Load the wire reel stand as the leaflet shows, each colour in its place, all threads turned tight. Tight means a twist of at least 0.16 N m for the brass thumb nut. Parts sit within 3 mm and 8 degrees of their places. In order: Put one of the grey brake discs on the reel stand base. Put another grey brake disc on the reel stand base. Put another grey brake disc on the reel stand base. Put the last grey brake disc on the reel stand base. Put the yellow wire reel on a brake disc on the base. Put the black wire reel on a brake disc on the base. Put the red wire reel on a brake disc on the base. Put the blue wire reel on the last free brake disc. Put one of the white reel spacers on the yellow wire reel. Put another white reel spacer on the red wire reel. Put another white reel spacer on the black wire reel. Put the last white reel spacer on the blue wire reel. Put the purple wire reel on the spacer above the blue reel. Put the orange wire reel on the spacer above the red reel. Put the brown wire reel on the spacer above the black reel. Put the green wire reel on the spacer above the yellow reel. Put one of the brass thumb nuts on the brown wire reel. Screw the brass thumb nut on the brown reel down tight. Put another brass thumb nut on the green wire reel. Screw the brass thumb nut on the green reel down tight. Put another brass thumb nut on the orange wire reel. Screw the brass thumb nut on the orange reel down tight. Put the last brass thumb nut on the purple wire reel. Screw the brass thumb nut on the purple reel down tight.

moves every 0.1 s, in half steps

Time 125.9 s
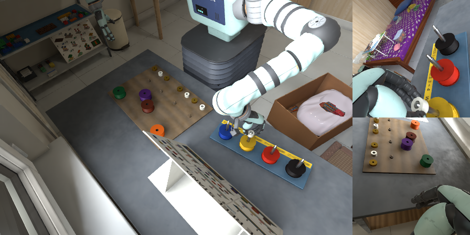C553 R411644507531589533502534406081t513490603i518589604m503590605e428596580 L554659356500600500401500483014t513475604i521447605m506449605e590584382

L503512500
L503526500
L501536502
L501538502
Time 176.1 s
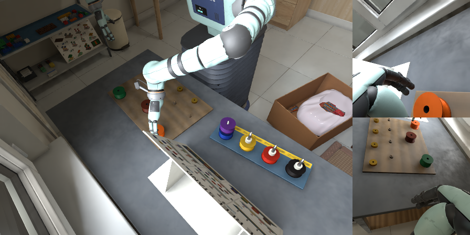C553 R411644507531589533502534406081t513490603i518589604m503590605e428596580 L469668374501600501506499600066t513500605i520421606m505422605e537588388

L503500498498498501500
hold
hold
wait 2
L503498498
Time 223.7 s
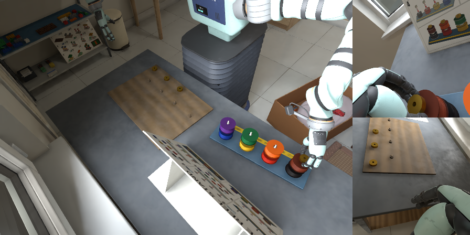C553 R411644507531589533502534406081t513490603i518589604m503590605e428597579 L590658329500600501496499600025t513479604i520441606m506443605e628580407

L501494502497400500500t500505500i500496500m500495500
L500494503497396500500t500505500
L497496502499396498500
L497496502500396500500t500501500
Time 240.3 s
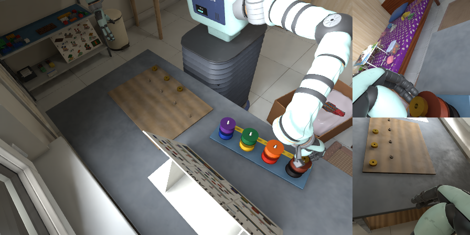C553 R411644507531589533502534406081t513490603i518589604m503590605e428596580 L590658329499600500402499478033t512483604i520437606m506438605e600585385

L498498501502398499500
L498498501502406499500t501498500i500504499m500503500
L498498501500442500500t501495500i500506499m500505500
L500496503498480501500i500506500m500505500
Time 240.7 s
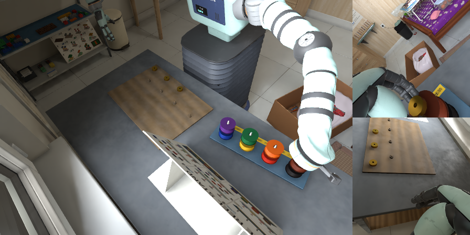C553 R411644506531589533502534406081t513490603i518589604m503590605e428596580 L589658329500600500436500423028t513481604i520440605m506440605e588593380

Lm500505500
Lt500497500i500498500m500504500
Lt500499500i500501500m500501500
Lt500494499i500504499m500502499
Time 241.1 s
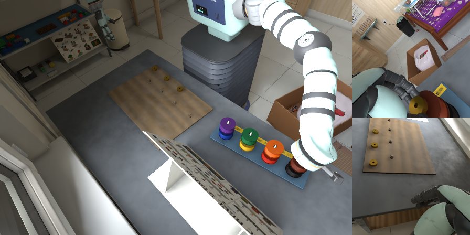C553 R411644507531589533502534406081t513490603i518589604m503590605e428596580 L589658329499600500437500422024t513479604i520441605m506444606e588593380

L501498502500508500500
L502498503500544500500t500495499
L504496505500582500500t500494499i499504499m500503499
L504496505500598500500t500493498m500504498
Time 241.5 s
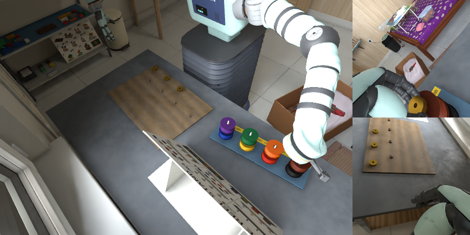C553 R411644506531589533502534406081t513490603i518589604m503590605e428596580 L589658329500600500415500447022t514478604i520444605m506444605e594588382

L502496503500602500500t500491497
L502496503500602500500t499489497i499504499
L502496503498602501500t499488497i499505499m500504499
L504496502498602501500t499489497
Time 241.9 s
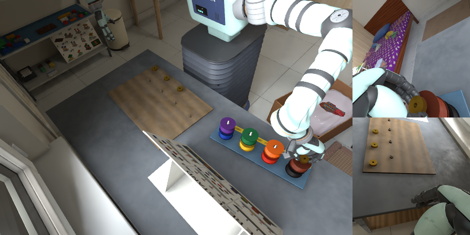C553 R411644507531589533502534406081t513490603i518589604m503590605e428596580 L590658329500600500403500523021t514477604i520444605m506444605e608582389

L504496502500602500500t499488497i500506498m499506498
L506496501500602500500
L506496501501602502500i500506499
L506496501501602502500
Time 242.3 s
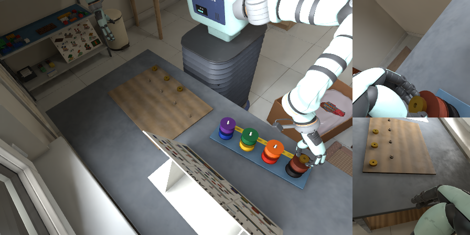C553 R411644507531589533502534406081t513490603i518589604m503590605e428596580 L590658329500600501448500585020t514477604i520444605m505445605e621579400

L506496501498600501500e543498545
L506498501498594501500
L504498502501588502500t498489497
L504496499500564503500t499495499i499502499m500503499
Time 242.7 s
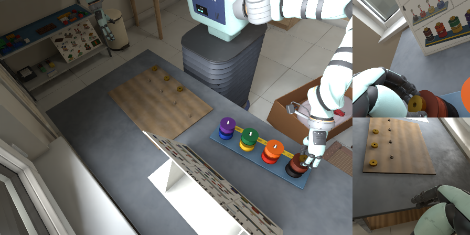C553 R411644507531589533502534406081t513490603i518589604m503590605e428597580 L590658329501600501519499598020t514476604i521444605m505444605e628579407

L506496498498528501500t501501500i500501500m500501500
L506498501500484500500t501501500i500499500m500499500
L504498502501444502500t500502500i500498500
L504496502500420500500t500502500i500498500m500498500
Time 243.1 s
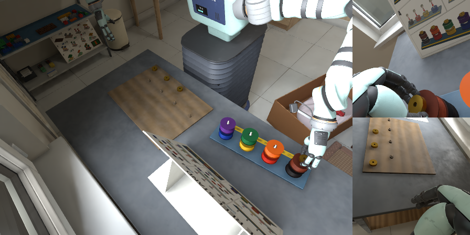C553 R411644507531589533502534406081t513490603i518589604m503590605e428597579 L590658329499600501511499599024t515478604i521442606m505442605e628578407

L503496500499408498500t500504500i500497500m500497500
L500496500499400498500i500497500
L500498503499396498500t499503500m500497500
L498498504499396498500i499498500
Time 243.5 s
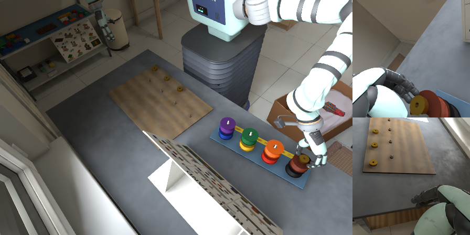C553 R411644507531589533502534406081t513490603i518589604m503590605e428597579 L590658329499600500441500581030t514482604i521438606m505439605e621579399

L498498501502398499500m501499500
L498498501502398499500e429516448
L498498504502398499500t499501501
L497494502502398499500
